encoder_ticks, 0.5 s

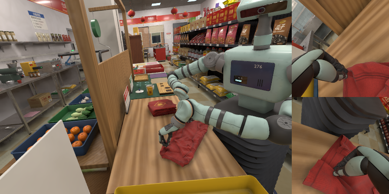R joints 37 64 -50 130 106 -92 -25, 298 -197 845, 13 -24 -96, -45 85 -28, 0, tips 12 35 106, 16 42 105, 2 40 106. L joints 68 15 -57 77 56 -83 71, 558 -68 878, 0 1 -100, -92 38 0, 0, tips 12 -35 105, 18 -43 106, 4 -42 105. Torso joints 254. Base. Camera 840 373 1333, -39 -84 -37, -89 45 -10
2470,2774,1482,3528,3252,1007,1763,0,12,35,106,16,42,105,2,40,106,2818,2221,1394,2922,2684,1109,2856,0,12,-35,105,18,-43,106,4,-42,105,254,0,0,2048

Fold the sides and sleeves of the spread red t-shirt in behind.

2469,2761,1473,3523,3236,1006,1768,0,15,56,98,16,29,100,4,32,103,2818,2221,1394,2922,2684,1109,2856,0,13,-40,104,17,-40,105,4,-40,104,254,0,0,2048
